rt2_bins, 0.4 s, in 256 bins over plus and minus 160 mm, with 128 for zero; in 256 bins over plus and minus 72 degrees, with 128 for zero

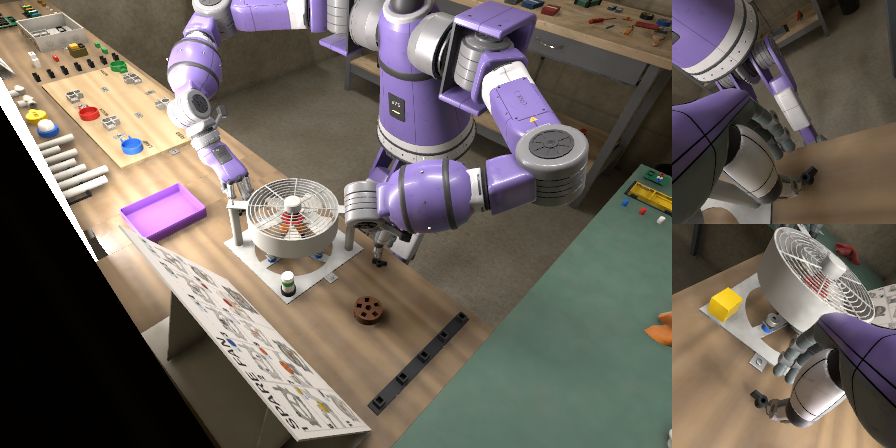R 453 -131 60, 0 0 -100, -9 100 0, 26, tips 15 26 124, 24 68 126, 6 68 125, -10 40 66. L 316 214 60, 0 0 -100, 95 31 0, 27, tips 15 -26 124, 24 -68 125, 6 -68 126, -10 -40 66. Base. Camera 841 566 727, -52 -49 -70, -72 70 4

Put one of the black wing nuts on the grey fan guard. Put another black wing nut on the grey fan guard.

0 129 127 99 129 128 118 185 128 128 128 128 128 128 128 128 128 128 128 128 131 129 104 127 128 146 185 128 128 128 128 128 128 128 128 128 128 128 128 128 128 128
